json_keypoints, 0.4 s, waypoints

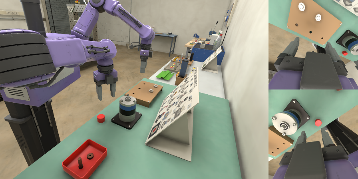R 356 -16 152, 0 0 -100, -72 -69 0, 55. L 491 310 198, 0 0 -100, 0 -100 0, 94. Base. Camera 562 -557 488, -12 88 -46, 98 17 7
{"right": {"points": [355.0, -15.7, 271.7, 382.3, 10.1, 151.8, 328.7, -41.7, 151.6]}, "left": {"points": [491.0, 309.4, 317.5, 490.7, 252.6, 197.4, 490.8, 366.6, 197.6]}, "base": [0.0, 0.0, 0.000]}

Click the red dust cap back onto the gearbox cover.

{"right": {"points": [328.4, -22.8, 195.5, 324.2, 14.0, 75.5, 332.7, -60.0, 75.6]}, "left": {"points": [491.5, 309.3, 317.4, 491.1, 252.6, 197.3, 491.2, 366.6, 197.6]}, "base": [0.1, 0.0, 0.000]}
